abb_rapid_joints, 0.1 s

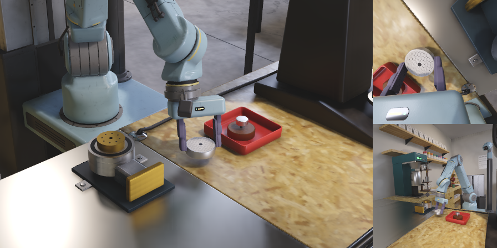R joints 33 20 26 112 -39 39 -149, 542 -131 959, 29 -17 -94, -50 -87 1, 57. Torso joints 441. Camera 1244 -851 1597, -60 62 -51, 70 71 3
MoveAbsJ [33.4,20.4,25.6,112.1,-38.5,39.1,-149.3], vmax, fine, tool0;
g_MoveTo 57.2;
Set_torso [440.6];

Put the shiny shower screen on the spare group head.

MoveAbsJ [37.5,16.9,25.8,110.7,-35.6,44.2,-152.8], vmax, fine, tool0;
g_MoveTo 51.4;
